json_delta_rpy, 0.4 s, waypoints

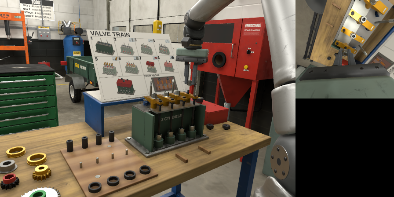R 538 -230 220, 0 0 -100, 83 56 0, 16. Base. Camera -55 367 366, 80 -54 -26, -55 -83 4

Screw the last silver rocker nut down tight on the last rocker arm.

{"arm": {"position": {"x": 1.3, "y": 1.5, "z": -9.3}, "rotation": {"roll": 0.3, "pitch": -0.1, "yaw": 1.3}, "grip": 0.00}, "base": {"forward": 0.0, "left": -0.1, "turn_left": 0.0}}
